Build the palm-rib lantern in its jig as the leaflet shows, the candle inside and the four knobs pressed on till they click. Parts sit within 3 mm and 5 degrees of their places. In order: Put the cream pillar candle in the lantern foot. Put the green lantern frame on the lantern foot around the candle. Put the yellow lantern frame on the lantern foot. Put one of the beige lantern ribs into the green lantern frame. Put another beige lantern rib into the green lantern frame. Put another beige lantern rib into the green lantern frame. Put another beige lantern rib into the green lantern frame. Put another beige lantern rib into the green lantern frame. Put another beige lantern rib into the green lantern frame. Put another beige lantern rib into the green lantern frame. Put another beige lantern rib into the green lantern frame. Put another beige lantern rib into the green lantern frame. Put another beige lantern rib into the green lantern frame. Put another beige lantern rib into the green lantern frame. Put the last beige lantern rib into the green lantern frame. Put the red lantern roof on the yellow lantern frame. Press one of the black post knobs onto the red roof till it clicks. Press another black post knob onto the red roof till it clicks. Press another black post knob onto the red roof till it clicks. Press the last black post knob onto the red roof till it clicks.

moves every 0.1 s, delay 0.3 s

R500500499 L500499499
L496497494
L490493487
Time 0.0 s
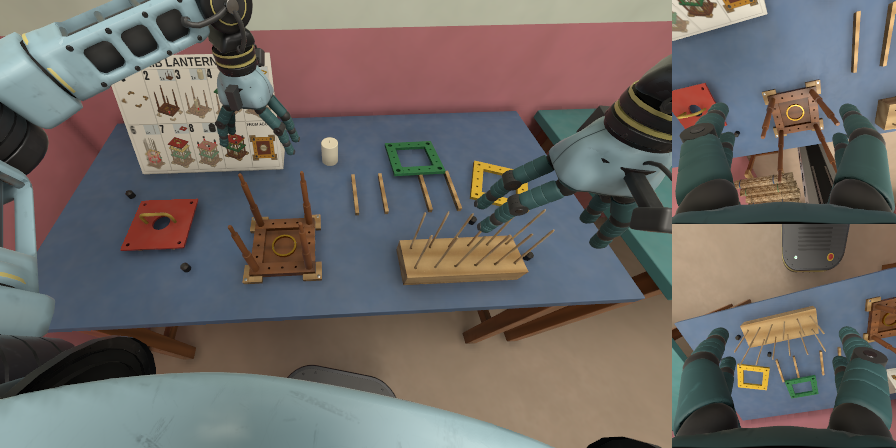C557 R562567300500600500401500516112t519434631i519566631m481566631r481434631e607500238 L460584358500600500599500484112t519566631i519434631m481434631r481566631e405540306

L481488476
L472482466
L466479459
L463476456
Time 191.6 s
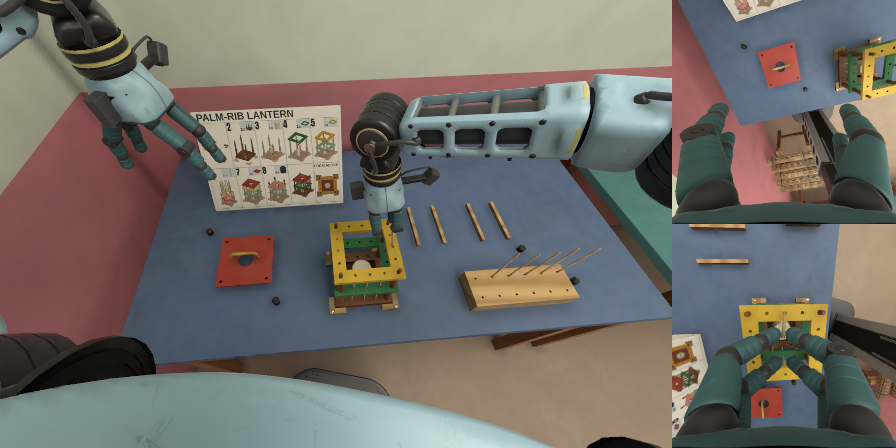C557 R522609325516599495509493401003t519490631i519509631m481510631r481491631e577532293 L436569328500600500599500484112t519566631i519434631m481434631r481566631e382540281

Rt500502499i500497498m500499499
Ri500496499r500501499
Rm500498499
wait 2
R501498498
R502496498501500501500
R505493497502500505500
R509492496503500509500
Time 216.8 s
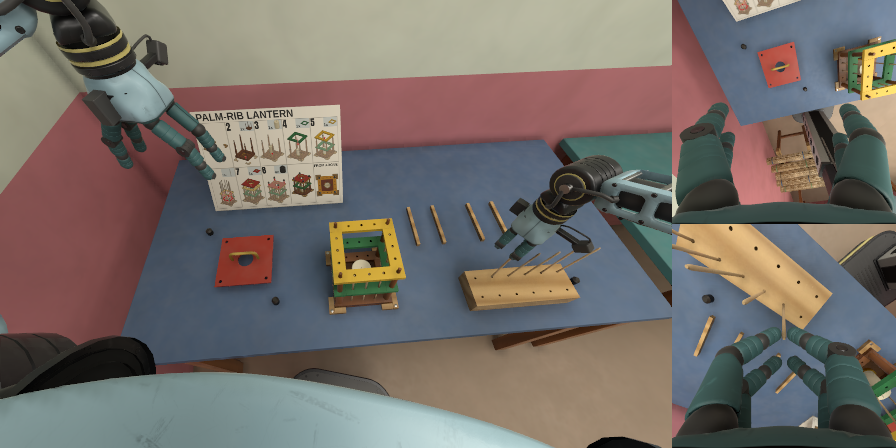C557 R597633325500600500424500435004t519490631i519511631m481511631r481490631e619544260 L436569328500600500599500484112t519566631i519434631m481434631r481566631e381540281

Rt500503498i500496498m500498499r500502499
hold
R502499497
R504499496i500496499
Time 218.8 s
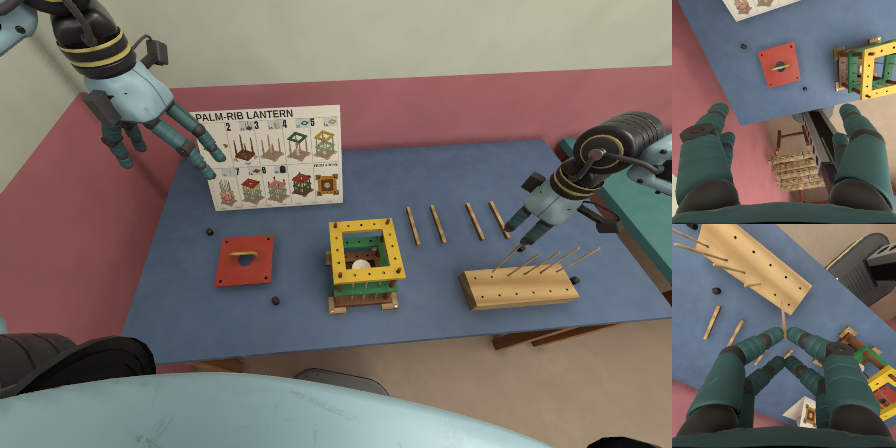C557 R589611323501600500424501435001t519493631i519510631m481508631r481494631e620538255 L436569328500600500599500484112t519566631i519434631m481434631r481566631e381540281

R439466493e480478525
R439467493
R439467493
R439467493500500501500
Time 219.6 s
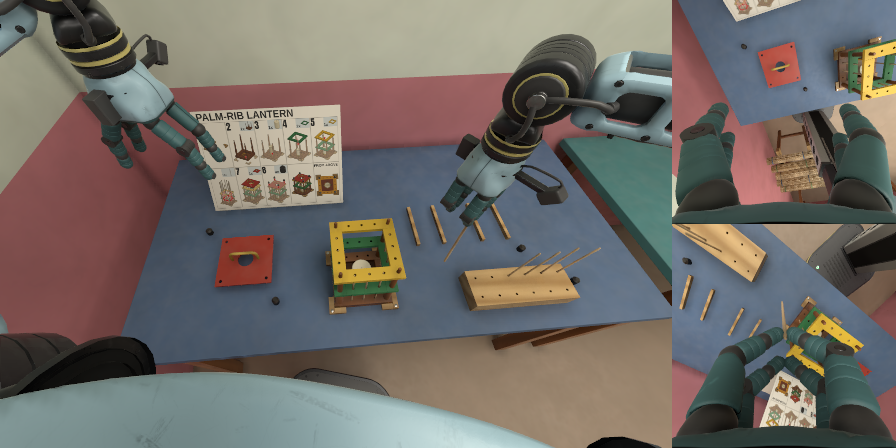C557 R550589320501600500424501435001t519493631i519510631m481508631r481494631e609526269 L436569328500600500599500484112t519566631i519434631m481434631r481566631e382540281

R433492493e453487528
R432498492e449490527
R431502492
R433503492
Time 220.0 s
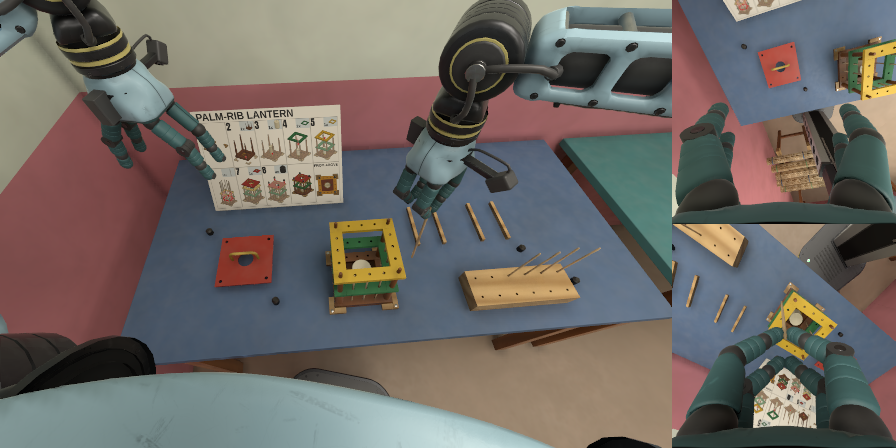C557 R530581318501600500424501435001t519493631i519510631m481508631r481494631e597520278 L436569328500600500599500484112t519566631i519434631m481434631r481566631e382540281

R442504493
R454503494
R472502495
hold
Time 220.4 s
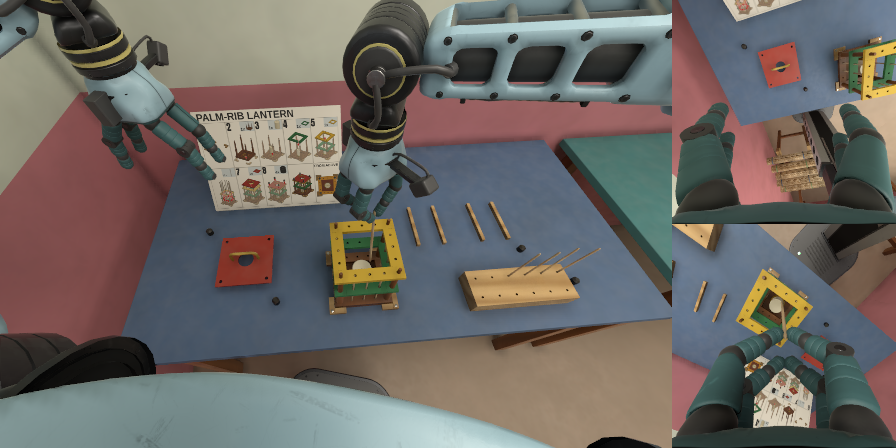C557 R508582316502600500424501435001t519493631i519510631m481508631r481494631e580517286 L436569328500600500599500484112t519566631i519434631m481434631r481566631e382540281

R496500498
hold
hold
hold
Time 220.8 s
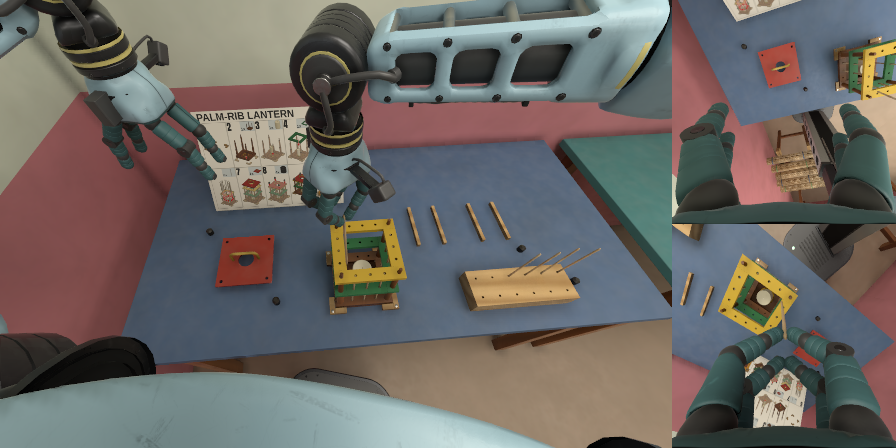C557 R499583315501600500424501435001t519493631i519510631m481508631r481494631e570518289 L436569328500600500599500484112t519566631i519434631m481434631r481566631e382540281

hold
hold
hold
hold
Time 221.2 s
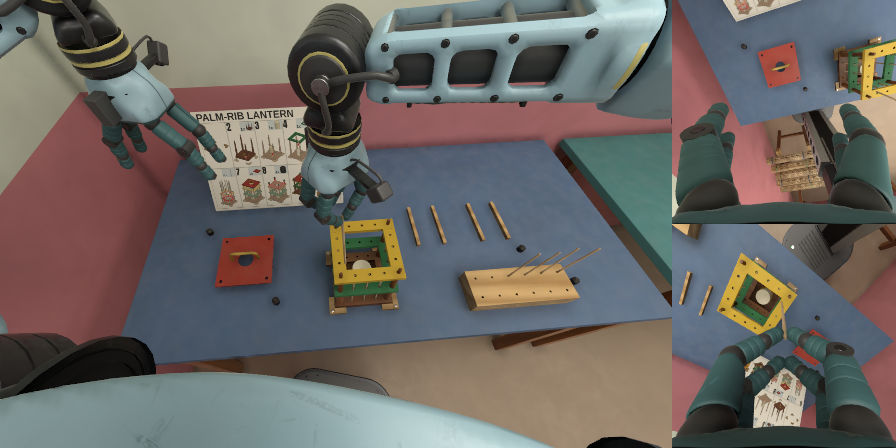C557 R498583315500600500424500435001t519493631i519510631m481508631r481494631e570518289 L436569328500600500599500484112t519566631i519434631m481434631r481566631e382540281

hold
R502500498
R503500498
hold
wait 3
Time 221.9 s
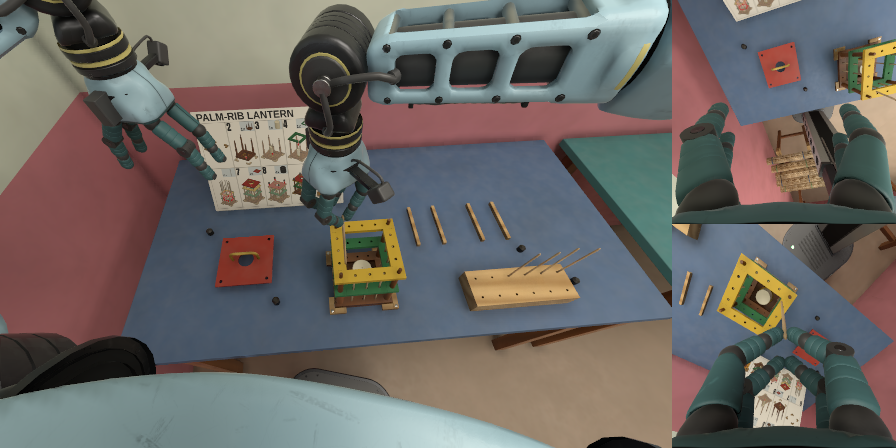C557 R498583314500600500424500435001t519493631i519510631m481508631r481494631e570518289 L436569328500600500599500484112t519566631i519434631m481434631r481566631e382540281

R501503499501500503500
R501506499502500506500
R502509500503500508500
R503509500503500508500
R502506499502500506500
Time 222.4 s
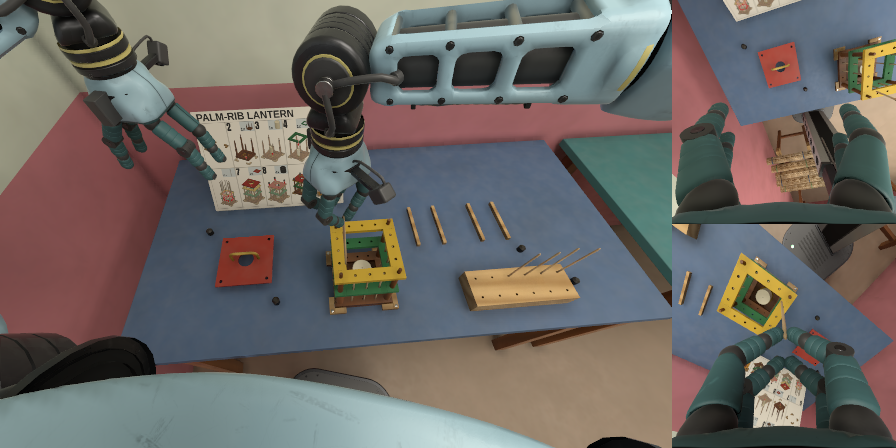C557 R498583314499600500424500435001t519493631i519510631m481508631r481494631e571518289 L436569328500600500599500484112t519566631i519434631m481434631r481566631e382540281

R501503499
hold
hold
hold
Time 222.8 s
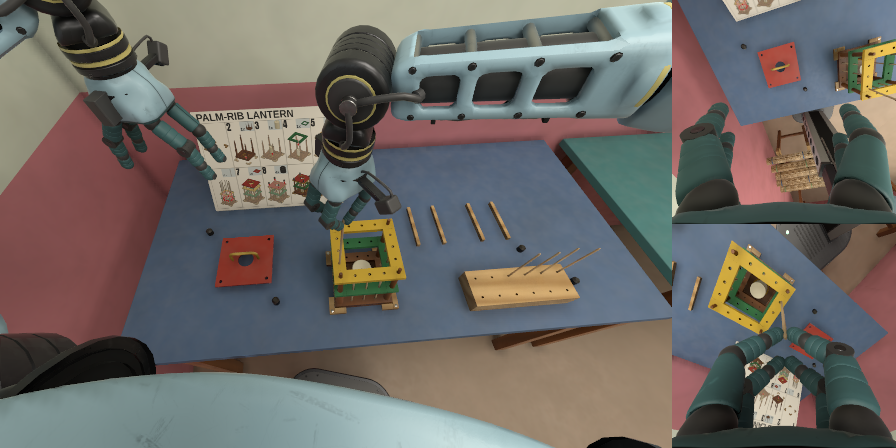C557 R498586315491600503424495435001t519493631i519510631m481508631r481494631e575520289 L436569328500600500599500484112t519566631i519434631m481434631r481566631e382540281

hold
hold
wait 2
R501500498499500499500
hold
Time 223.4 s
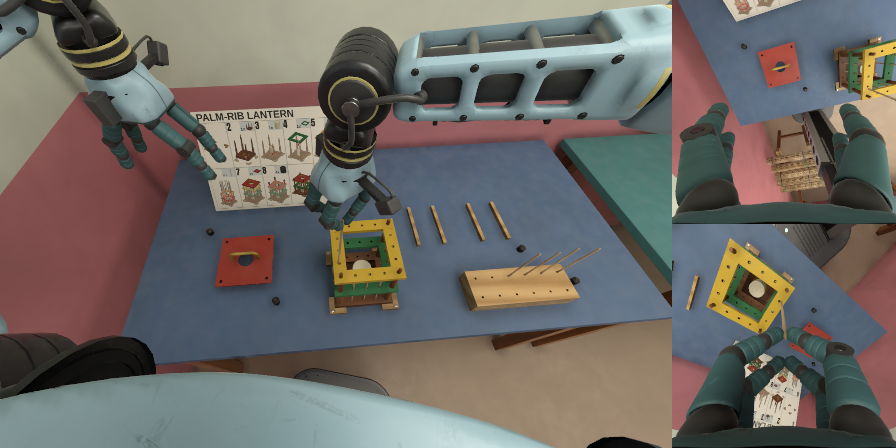C557 R498586315490599503424495435001t519493631i519510631m481508631r481494631e576520289 L436569328500600500599500484112t519566631i519434631m481434631r481566631e382540281

R500501499498500498500
R500501499498500498500
hold
hold
hold
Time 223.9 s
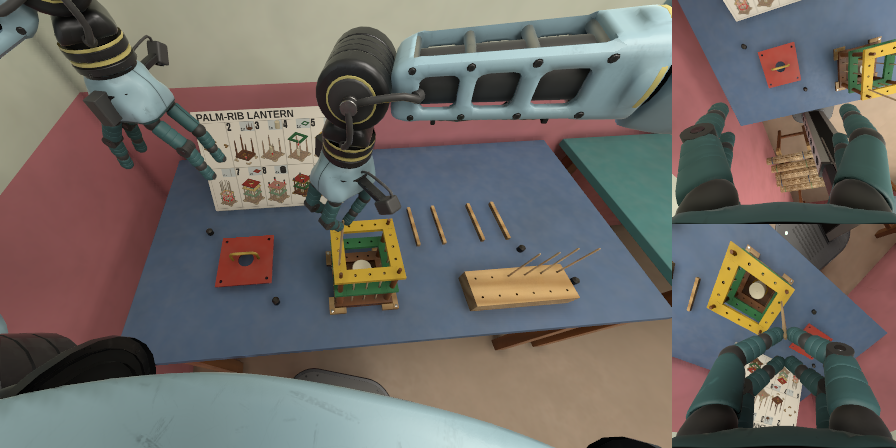C557 R498586315492600502424495435001t519493631i519510631m481508631r481494631e575520289 L436569328500600500599500484112t519566631i519434631m481434631r481566631e382540281

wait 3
R501500502
R501500504
R500501506
R500502505
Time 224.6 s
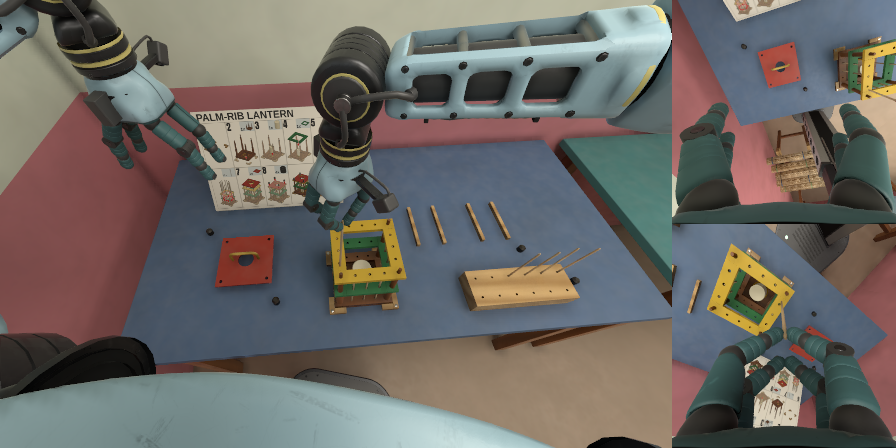C557 R498587315493600501424495435001t519493631i519510631m481508631r481494631e574520290 L436569328500600500599500484112t519566631i519434631m481434631r481566631e382540281

R500505503
R501510501
R501523499
R501536499
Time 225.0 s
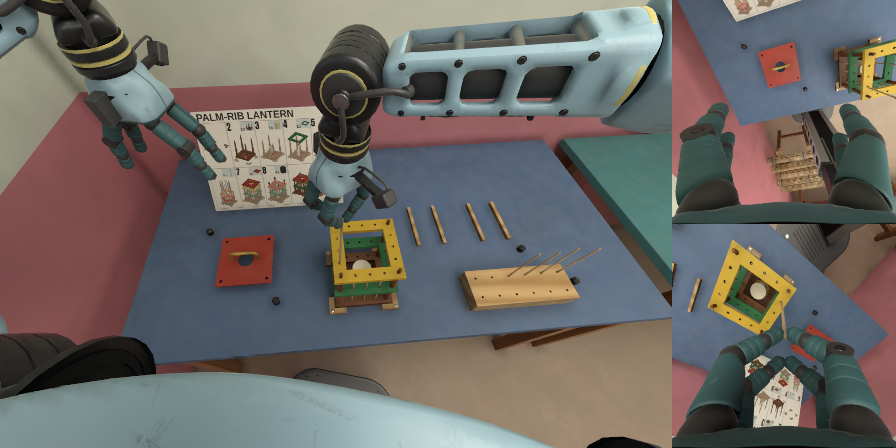C557 R498587317493600501424495435001t519493631i519510631m481508631r481494631e573521290 L436569328500600500599500484112t519566631i519434631m481434631r481566631e382540281

R501543498
R501543498
R501535498
R501526498
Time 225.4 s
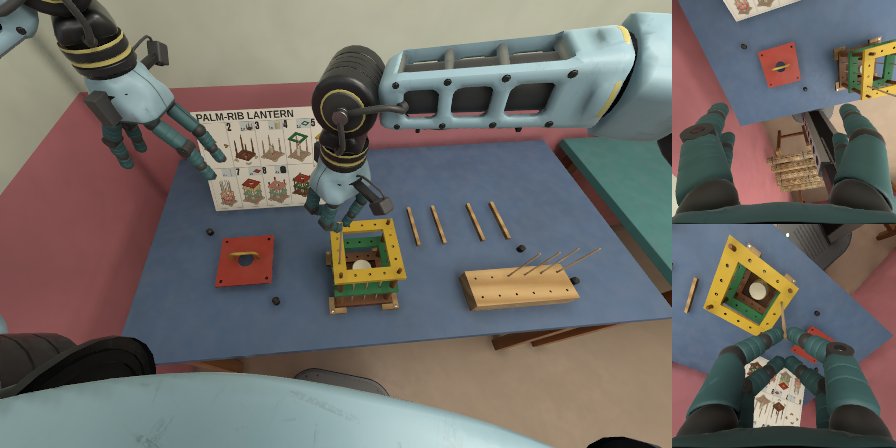C557 R498593317493600501424495435001t519493631i519510631m481508631r481494631e573523291 L436569328500600500599500484112t519566631i519434631m481434631r481566631e382540281

R501518498
R501513499
R501509499
R501505499
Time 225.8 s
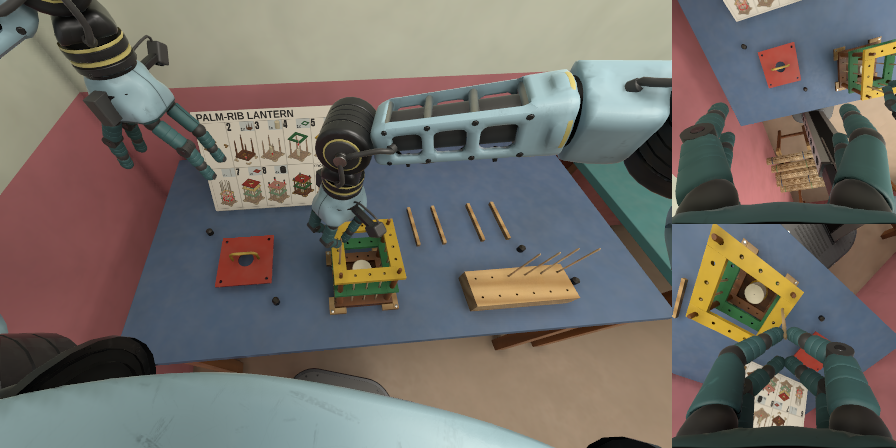C557 R498606317493600500424495435001t519493631i519510631m481508631r481494631e572529293 L436569328500600500599500484112t519566631i519434631m481434631r481566631e382540281

hold
hold
hold
R501511498
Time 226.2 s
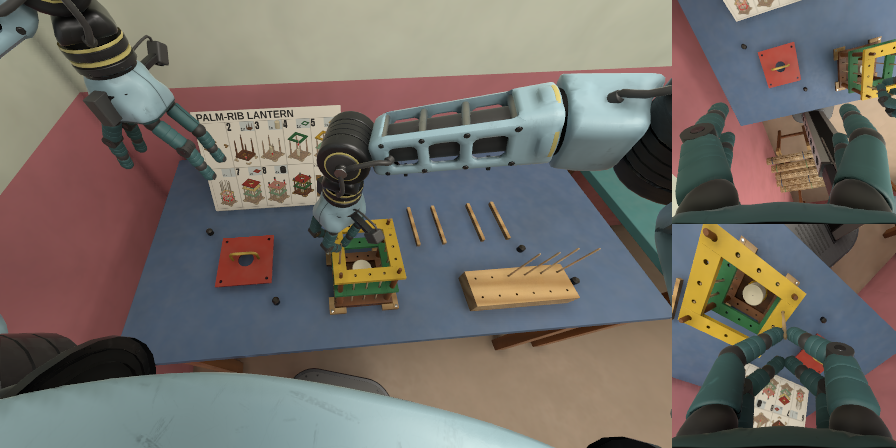C557 R498610317493600501424495435001t519493631i519510631m481508631r481494631e571531294 L436569328500600500599500484112t519566631i519434631m481434631r481566631e382540281

R501523499
R501537499
R500543499
R501539499
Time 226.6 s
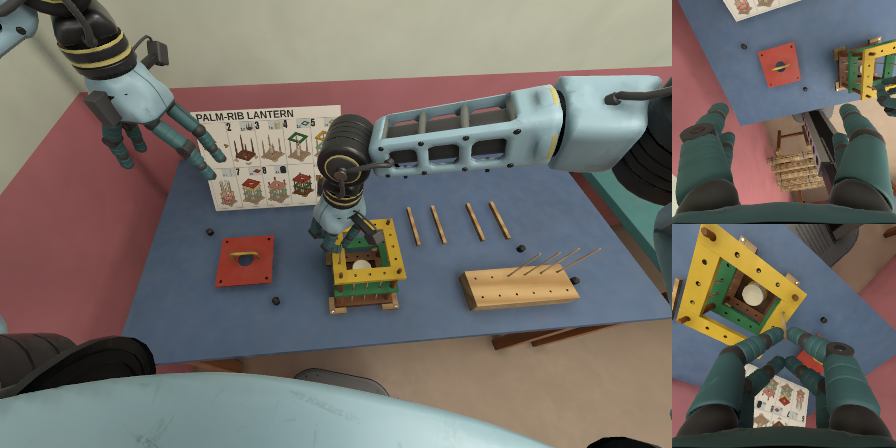C557 R498611317493600501424495435001t519493631i519510631m481508631r481494631e571531294 L436569328500600500599500484112t519566631i519434631m481434631r481566631e382540281

R501529498t500502500i500497499
R501516498t500501500i500499500m500499500r500501500
Rt500499500i500501500m500501500r500499500
Rt500497500i500503500m500504500r500496500
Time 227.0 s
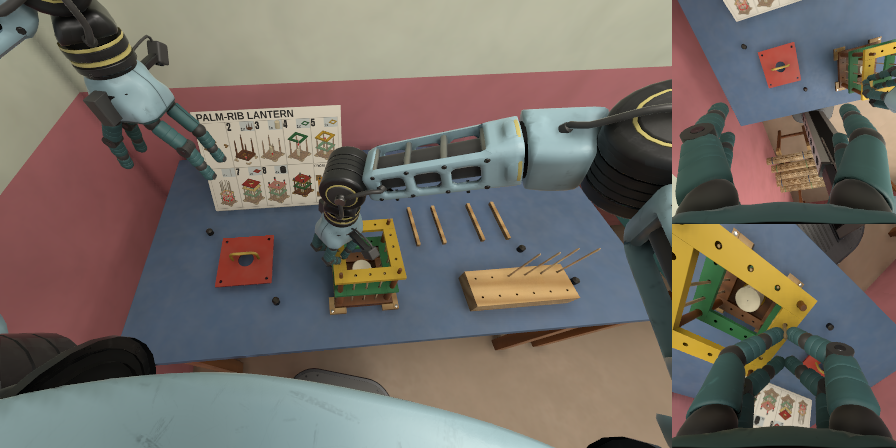C557 R498625317493600500424495435001t519493631i519510631m481508631r481494631e569537295 L436569328500600500599500484112t519566631i519434631m481434631r481566631e382540281

Rt500494500i500505500m500506500r500494500
R501501499t500493500i500505499m500505500r500493500
Rt500492500i500502499
Rt500493501
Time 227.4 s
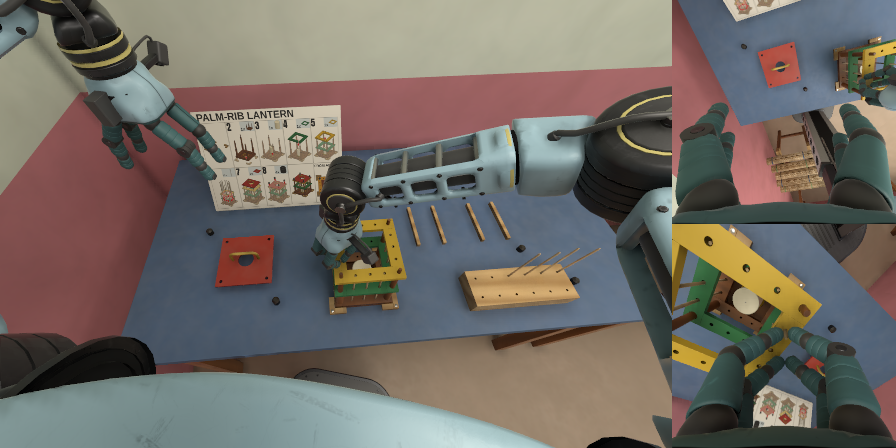C557 R498627317493600501424495435004t519492631i519512632m481510631r481492631e568539296 L436569328500600500599500484112t519566631i519434631m481434631r481566631e382540281

Rt500494501i500499500
Rt500495501
hold
Rt500496501
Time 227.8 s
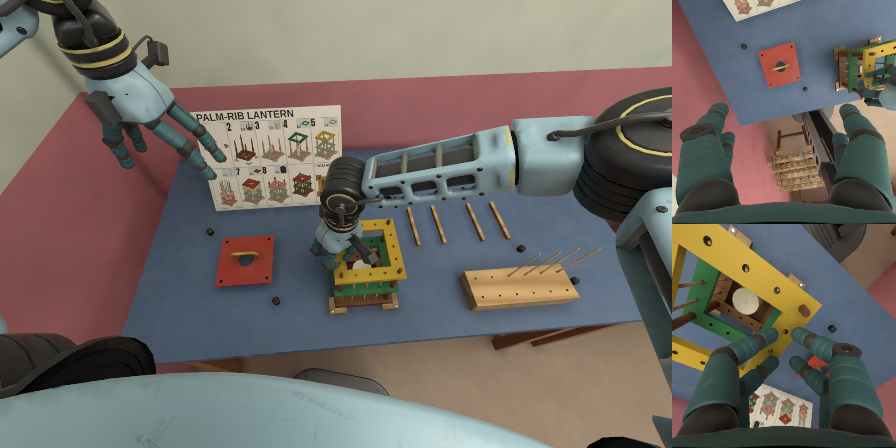C557 R498627317493600501424495435013t519486630i519515631m481514631r481486631e568540296 L436569328500600500599500484112t519566631i519434631m481434631r481566631e382540281

Rt500497502
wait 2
R507495499t500498502
R516490500500500500500
R531485501t500499501e524486493
R544482501500500499500t500502499
R557485502t500503499
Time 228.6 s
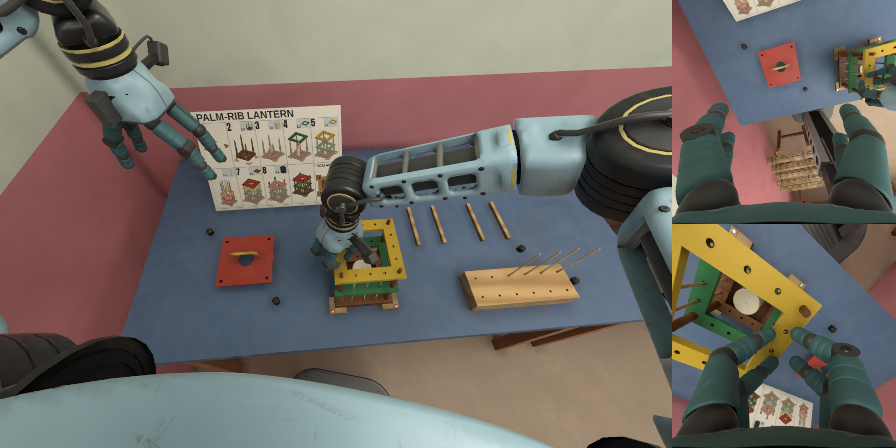C557 R499627317493600501424495435015t518483632i519515631m481514631r481486631e569539296 L436569328500600500599500484112t519566631i519434631m481434631r481566631e382540281

R565489503t500503499
R570494503499500498500
R572496504
R572499504
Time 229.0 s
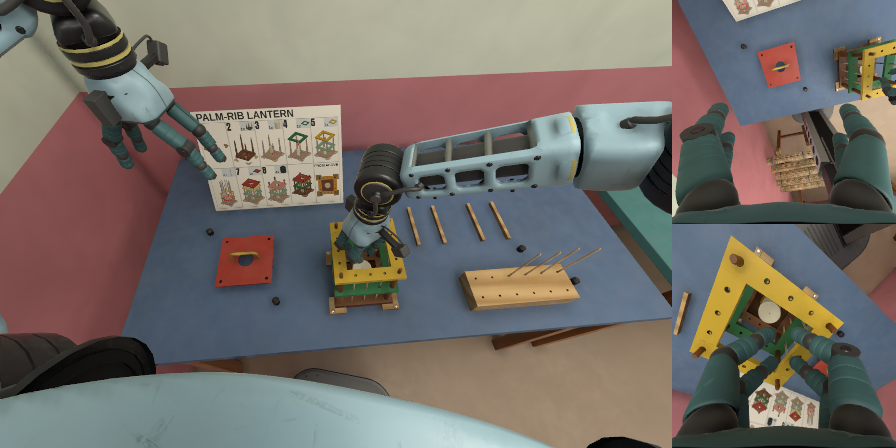C557 R513622318494600501424496435014t518485632i519515631m481514631r481486631e579534293 L436569328500600500599500484112t519566631i519434631m481434631r481566631e382540281

R572500504500500498500
R573502503
R573502503500500498500e535501467
R573502503500500498500e533507466
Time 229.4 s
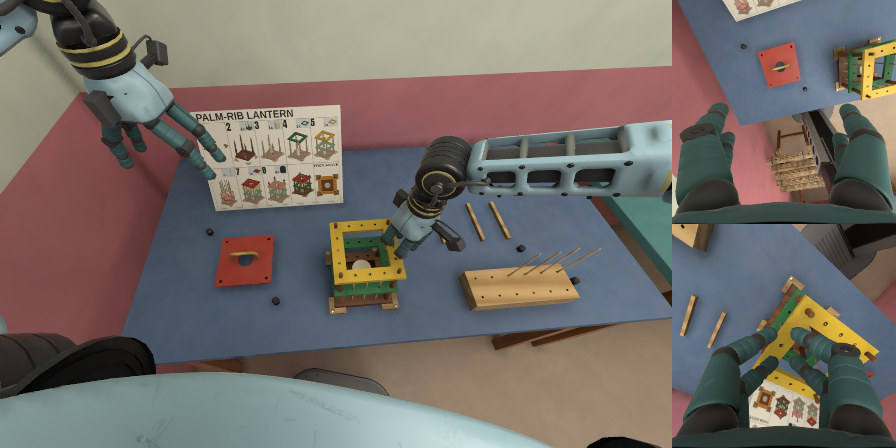C557 R536621320494600501424496435013t518486631i519515631m481514631r481486631e596533284 L436569328500600500599500484112t519566631i519434631m481434631r481566631e382540281

R572502503500500497500e531511465
R573502503
R573503503
R573503504499500498500
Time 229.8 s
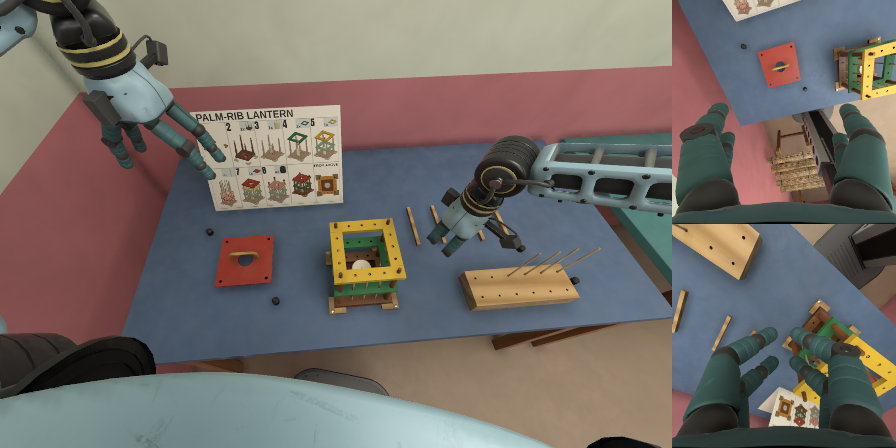C557 R559621322496600501424497435012t518486631i519515631m481514631r481486631e609534273 L436569328500600500599500484112t519566631i519434631m481434631r481566631e382540281

R572503504e516515474
R572502504499500497500
R571502503
R562502502
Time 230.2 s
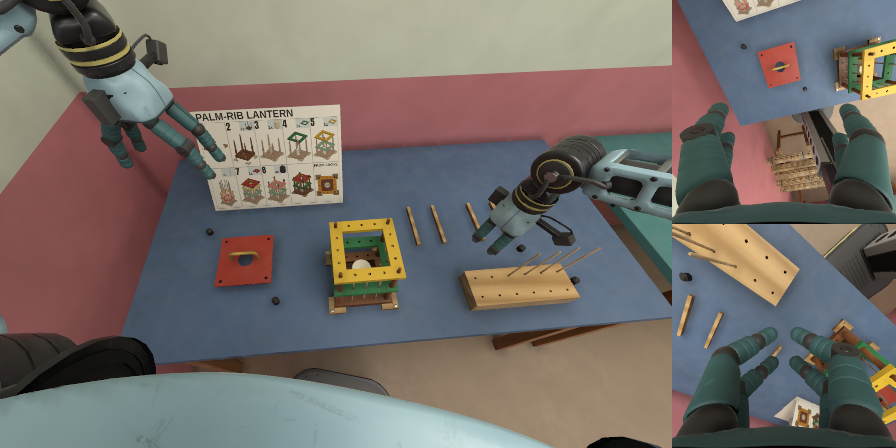C557 R582622324497600501424498435012t518486631i519515631m481514631r481486631e617538262 L436568328500600500599500484112t519566631i519434631m481434631r481566631e381540281

R548502501
R530500501
hold
hold
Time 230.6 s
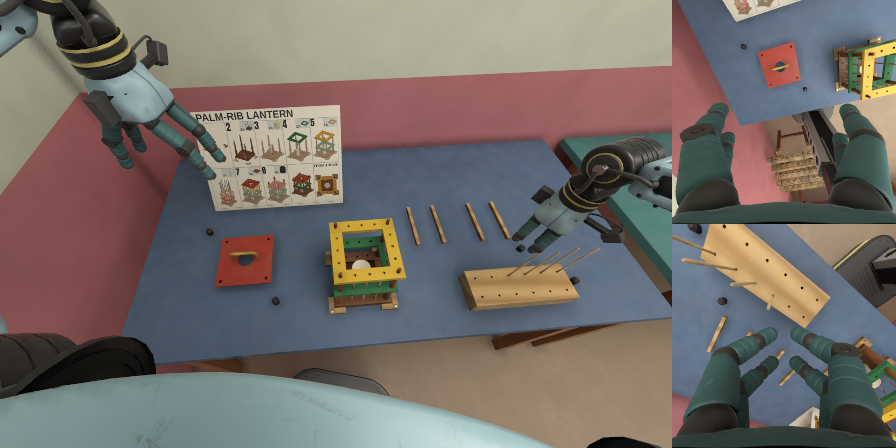C557 R604623325499600500424499435012t518486631i519515631m481514631r481486631e621542255 L436569328500600500599500484112t519566631i519434631m481434631r481566631e381540281

hold
hold
hold
hold
R499500499
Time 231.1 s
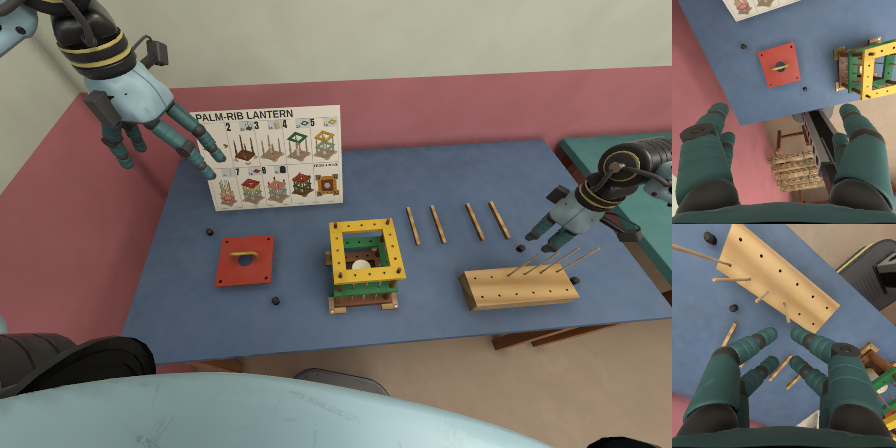C557 R610623326499600500424499435012t518486631i519515631m481514631r481486631e621543254 L436569328500600500599500484112t519566631i519434631m481434631r481566631e381540281

hold
R498500499
hold
R499499499
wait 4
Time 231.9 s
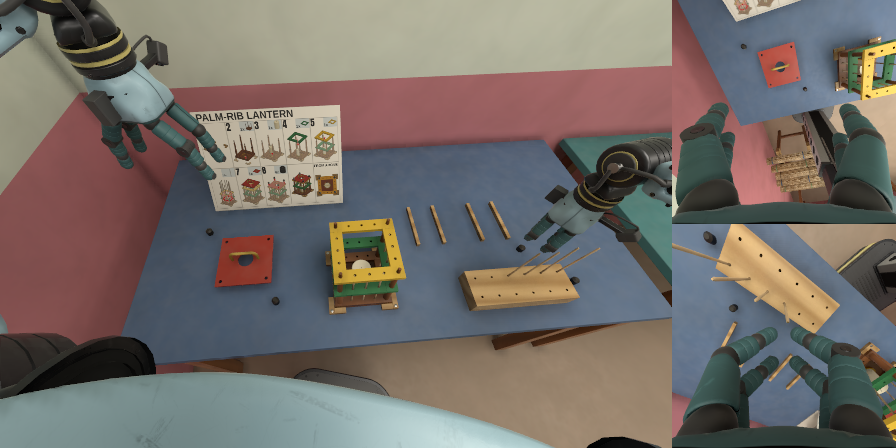C557 R609623326500600500424500435012t518486631i519515631m481514631r481486631e621543254 L436569328500600500599500484112t519566631i519434631m481434631r481566631e381540281

hold
R499509497
R498518495500499499500
R499524495
R499523497
R500517498501500500500
R499511498
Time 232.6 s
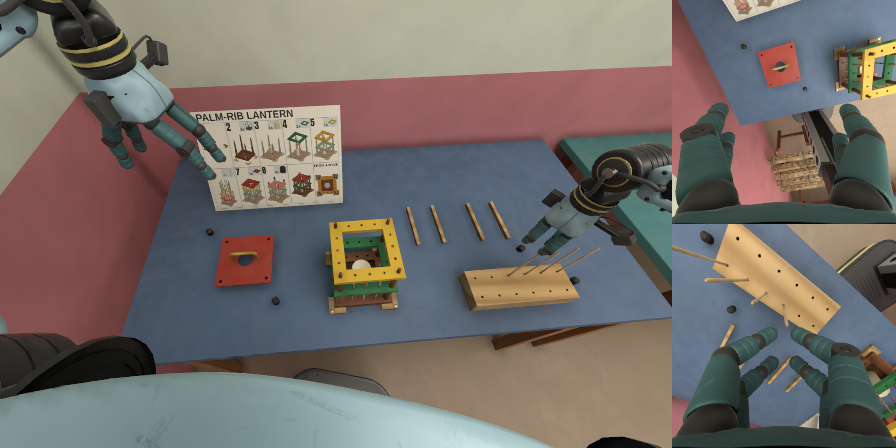C557 R609627325500600500424500435012t518486631i519515631m481514631r481486631e621544255 L436569328500600500599500484112t519566631i519434631m481434631r481566631e381540281

R500505498
hold
hold
Rt500506500i500495500m500495500r500505500
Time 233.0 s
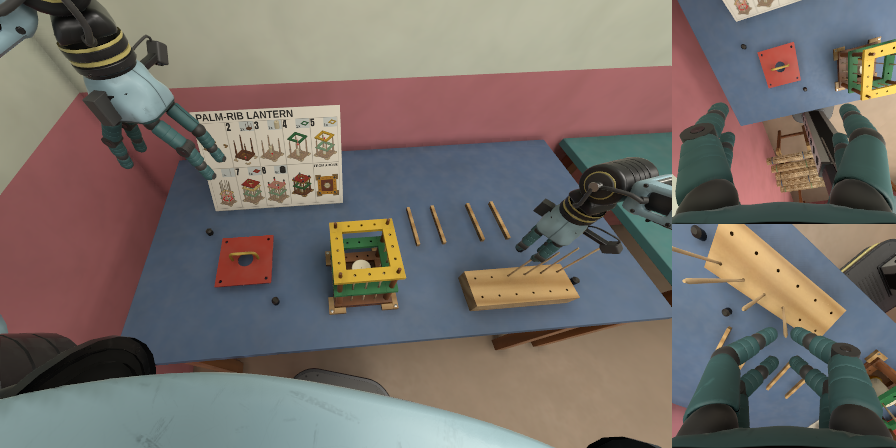C557 R609633325500600500424500435012t518486631i519515631m481514631r481486631e621546256 L436569328500600500599500484112t519566631i519434631m481434631r481566631e381540281

hold
Rt500506500m500495500r500505500
Rt500506500i500495500m500495500r500505500
Ri500495500m500495500r500505500
R500499500t500502499i500499500m500499500r500501500
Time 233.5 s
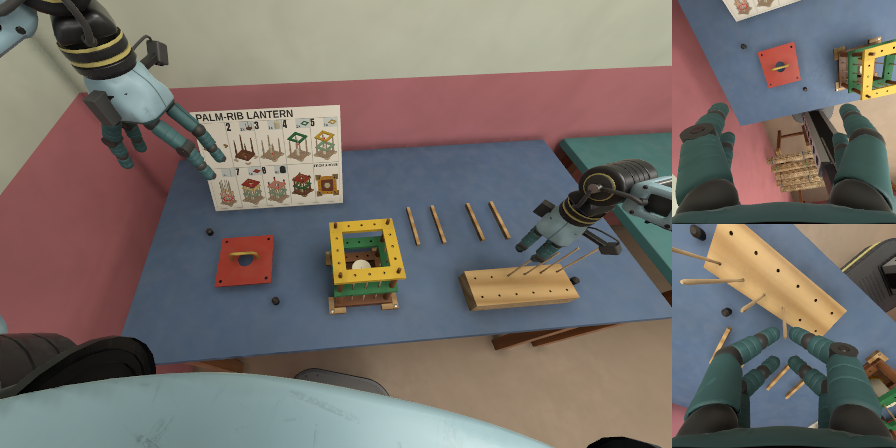C557 R609633325500600500424500435006t518490632i519512631m481511631r481489631e621546256 L436569328500600500599500484112t519566631i519434631m481434631r481566631e381540281

R501500500t500502498i500497498m500499499r500501499
hold
R501500500
hold
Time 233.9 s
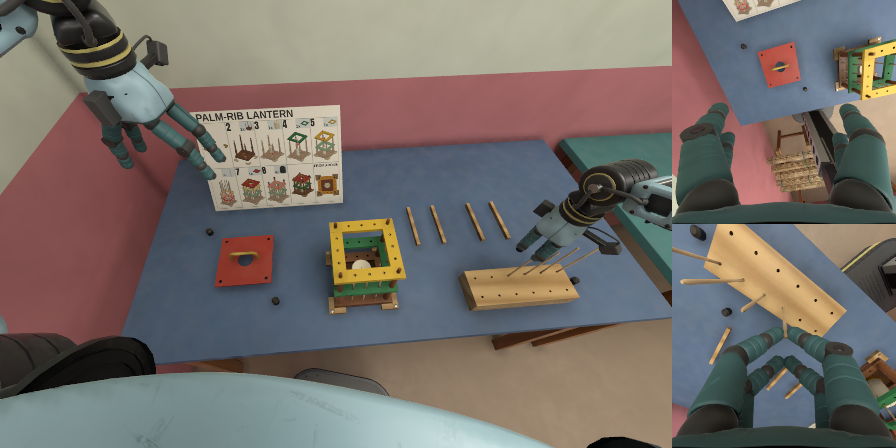C557 R609633325500600500424500435001t518493632i519511632m481507631r481493631e621546256 L436569328500600500599500484112t519566631i519434631m481434631r481566631e381540281

hold
hold
R500493499
R501487499
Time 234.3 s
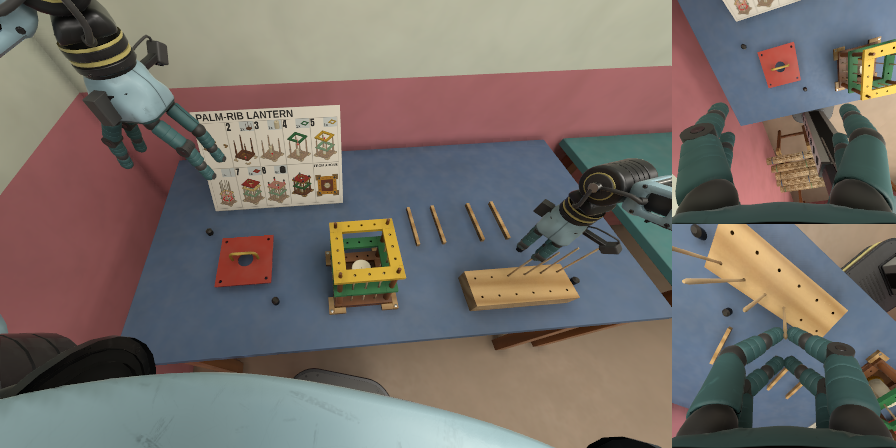C557 R609633325500600500424500435001t518493631i519511631m481507631r481493631e621546256 L436569328500600500599500484112t519566631i519434631m481434631r481566631e381540281

R501477499
R499470499e501488496
R492461498
R483455498
R468456496
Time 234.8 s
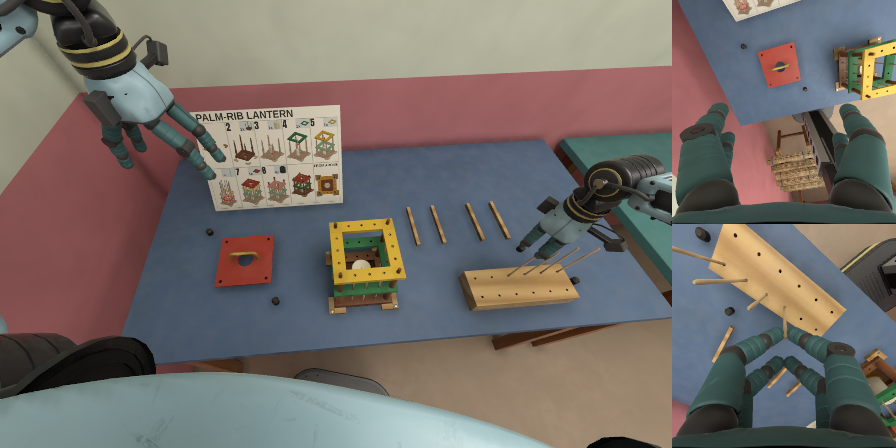C557 R610630325500600501424501435001t518493631i519511631m481507631r481493631e621545255 L436569328500600500599500484112t519566631i519434631m481434631r481566631e381540281

R455461495
R444467494
R439470494
R436472493
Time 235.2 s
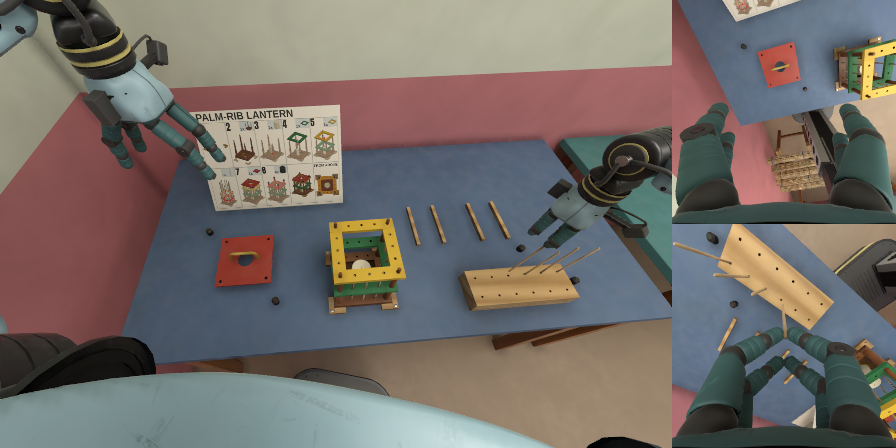C557 R605616325500600501424501435001t518493631i519511631m481507631r481493631e622540252 L436569328500600500599500484112t519566631i519434631m481434631r481566631e381540281

R436472493e487483522
R435472493e484481525
R435473493e481480527
R435473493e478482529
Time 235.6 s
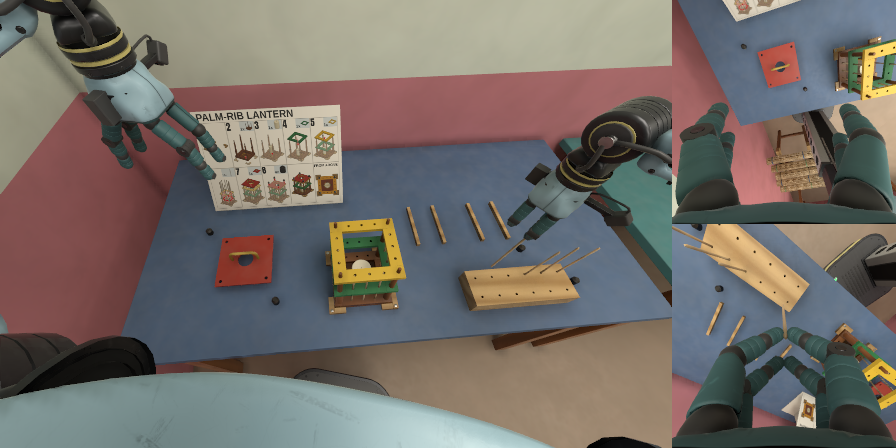C557 R587606323501600501424501435001t518493631i519511631m481507631r481493631e620536255 L436569328500600500599500484112t519566631i519434631m481434631r481566631e381540281

R436473493e475481529
R436472492e472480529
R436473492
R435473492
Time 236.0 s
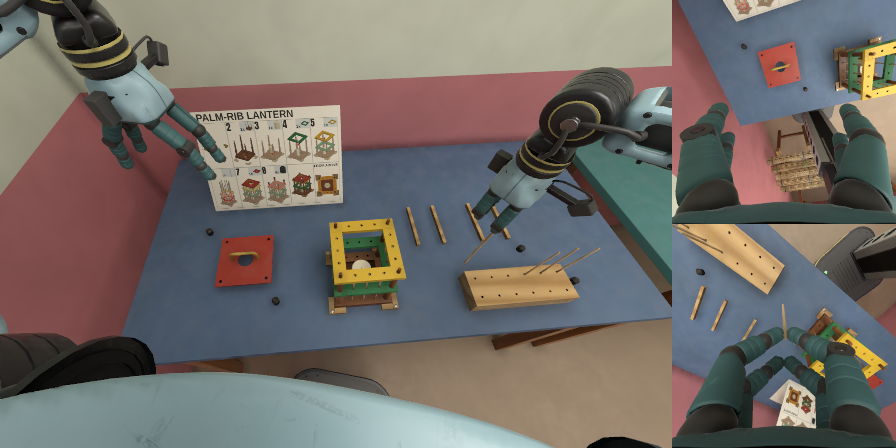C557 R566597321501600501424501435001t518493631i519511631m481507631r481493631e615530263 L436569328500600500599500484112t519566631i519434631m481434631r481566631e382540281

R436476493
R444481494
R455486495
R472492496
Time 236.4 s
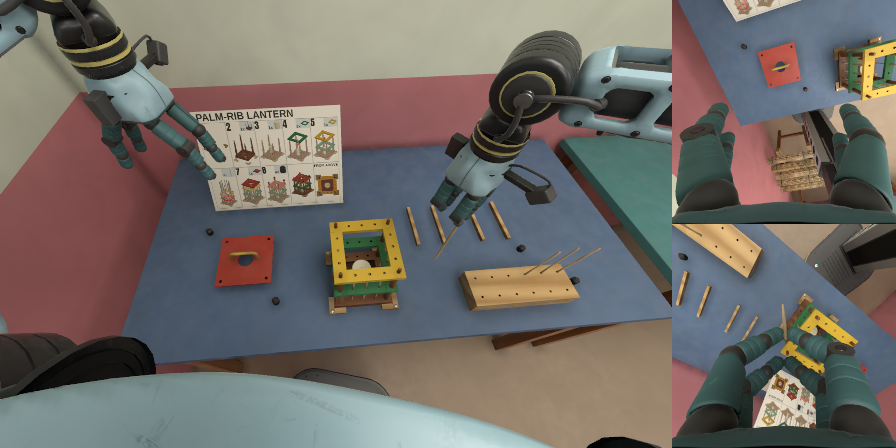C557 R546588319501600501424501435001t518493631i519511631m481507631r481493631e605523272 L436569328500600500599500484112t519566631i519434631m481434631r481566631e382540281

hold
hold
hold
hold
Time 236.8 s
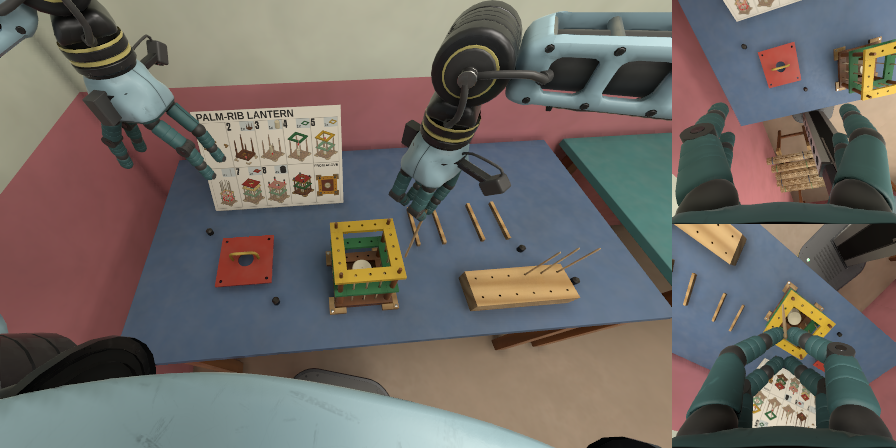C557 R530583318501600500424501435001t518493631i519511631m481507631r481493631e595519279 L436569328500600500599500484112t519566631i519434631m481434631r481566631e382540281

hold
hold
hold
hold
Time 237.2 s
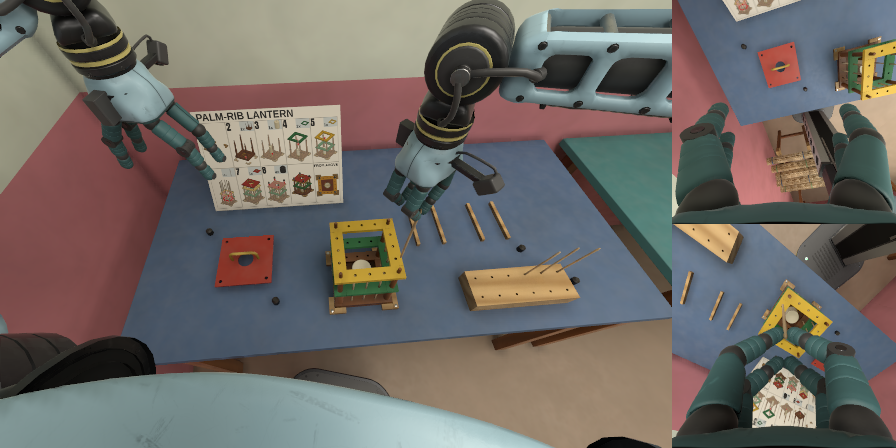C557 R528582317500600500424500435001t518493631i519511631m481507631r481493631e595519280 L436569328500600500599500484112t519566631i519434631m481434631r481566631e382540281

hold
hold
hold
R502499498
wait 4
R502504499499500501500
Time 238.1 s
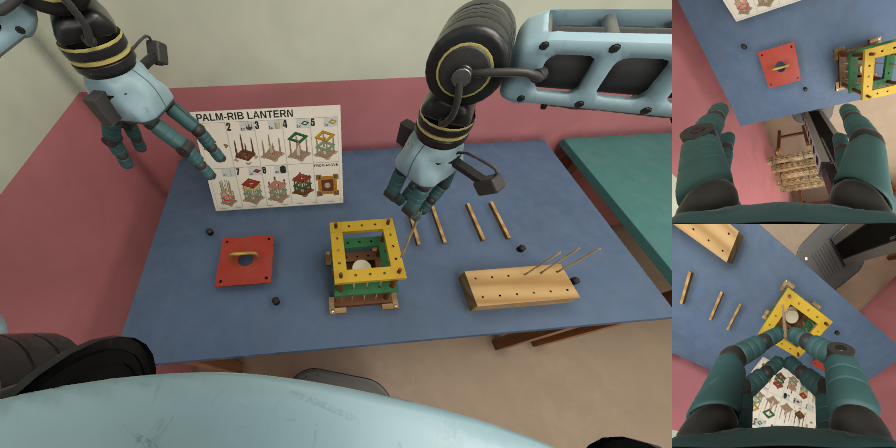C557 R529582317500600500424500435001t518493631i519511631m481507631r481493631e595519279 L436569328500600500599500484112t519566631i519434631m481434631r481566631e382540281

R503509499499500502500
R504512499499500503500
R503511499499500503500
R502508499
hold
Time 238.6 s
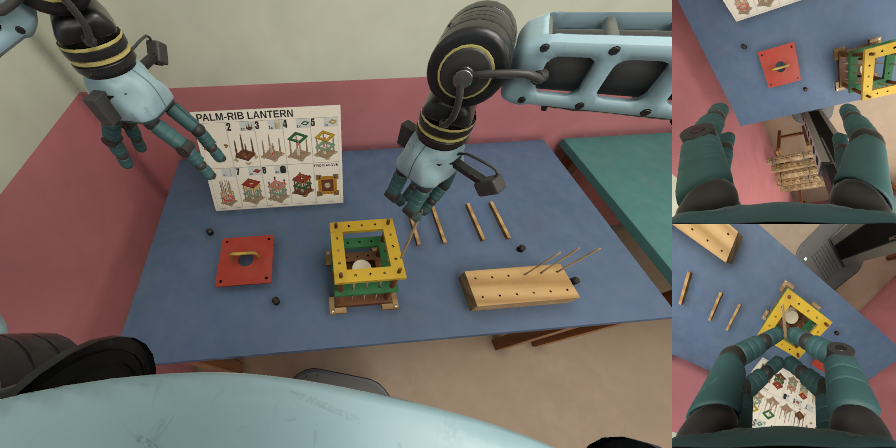C557 R529583317500600500424499435001t518493631i519511631m481507631r481493631e595520279 L436569328500600500599500484112t519566631i519434631m481434631r481566631e382540281

hold
hold
R501499498
hold
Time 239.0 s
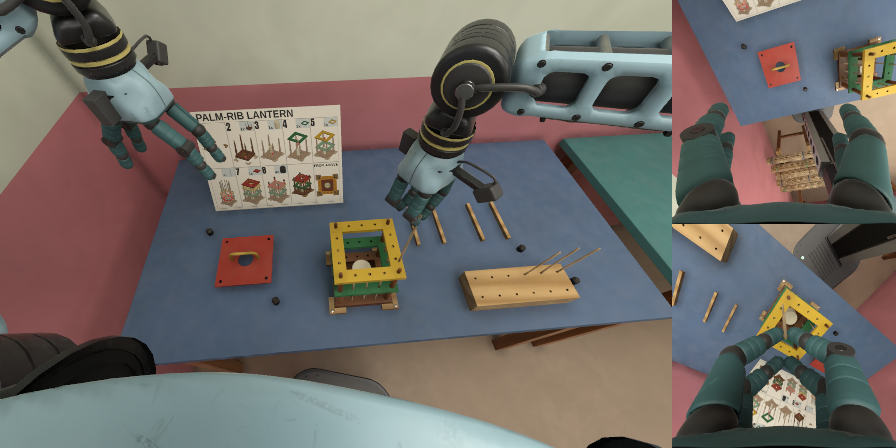C557 R529586318497600499424497435001t518493631i519511631m481507631r481493631e597522279 L436569328500600500599500484112t519566631i519434631m481434631r481566631e382540281

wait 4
R500500502
R499501505
R499502507
R499503506
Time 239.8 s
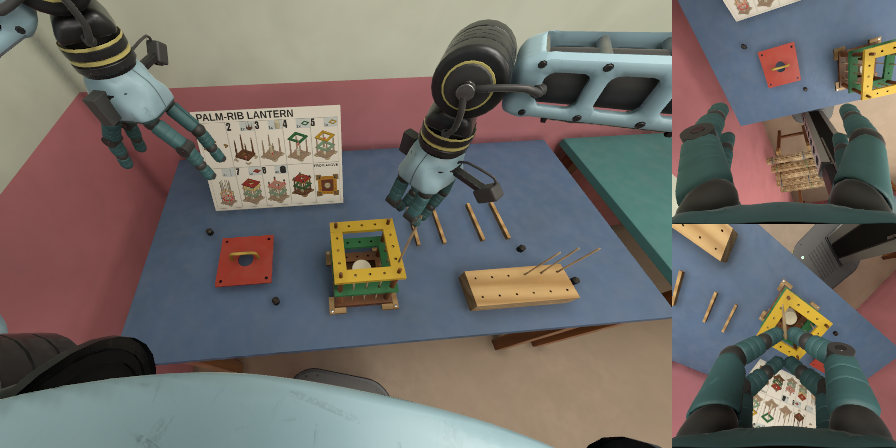C557 R530586317497600499424497435001t518493631i519511631m481507631r481493631e597522279 L436569328500600500599500484112t519566631i519434631m481434631r481566631e382540281

R499505503
R500510501
R500523499
R501536499e498511506
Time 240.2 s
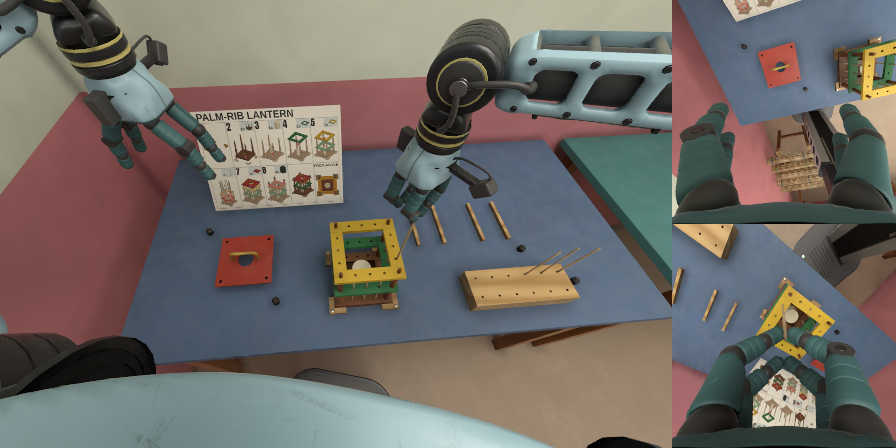C557 R529587320497600498424497435001t518493631i519511631m481507631r481493631e596523280 L436569328500600500599500484112t519566631i519434631m481434631r481566631e382540281

R501544498
R501543499
R501535498
R501525498
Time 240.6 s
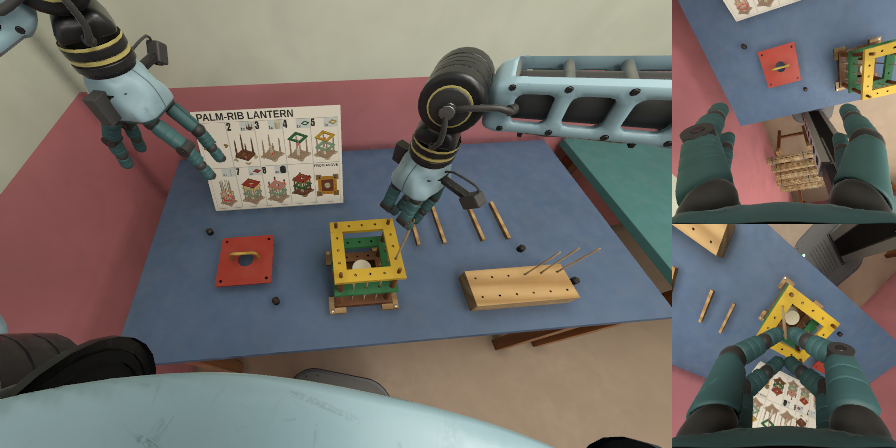C557 R529595320497600498424497435001t518493631i519511631m481507631r481493631e595525282 L436569328500600500599500484112t519566631i519434631m481434631r481566631e382540281

R501518498
R501513499
R501509499
R501506499
